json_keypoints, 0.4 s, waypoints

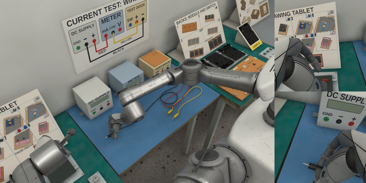R 553 283 41, -6 39 -92, 96 -23 -16, 0, tips 18 39 122, 19 60 123, 7 48 68, -11 46 61. L 528 514 203, 13 -36 -92, -93 -36 1, 11, tips 16 -31 122, 18 -70 124, 7 -47 80, -11 -44 72. Base. Camera -11 566 951, 55 -44 -71, -64 -77 -3
{"right": {"points": [560.8, 236.7, 151.4, 543.6, 285.4, 42.6, 562.8, 280.8, 39.4], "thumb": [17.8, 39.3, 121.9], "index": [19.2, 60.2, 123.3], "middle": [7.3, 48.2, 68.2], "ring": [-10.9, 45.7, 60.6]}, "left": {"points": [512.3, 556.7, 313.9, 513.6, 508.2, 203.0, 542.8, 519.5, 202.8], "thumb": [16.5, -31.2, 122.3], "index": [18.0, -70.0, 123.7], "middle": [6.9, -47.5, 80.3], "ring": [-10.7, -43.8, 71.6]}, "base": [0.0, 0.0, 0.000]}

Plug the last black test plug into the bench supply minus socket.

{"right": {"points": [588.8, 211.9, 168.1, 573.4, 269.6, 63.5, 590.3, 260.0, 57.7], "thumb": [20.9, 64.9, 109.4], "index": [24.2, 38.2, 108.3], "middle": [7.3, 48.1, 68.0], "ring": [-10.9, 45.7, 60.5]}, "left": {"points": [512.2, 556.6, 313.9, 513.5, 508.2, 203.1, 542.7, 519.4, 202.9], "thumb": [16.2, -31.3, 122.3], "index": [17.8, -70.1, 123.0], "middle": [6.9, -47.6, 80.4], "ring": [-10.7, -43.9, 71.6]}}
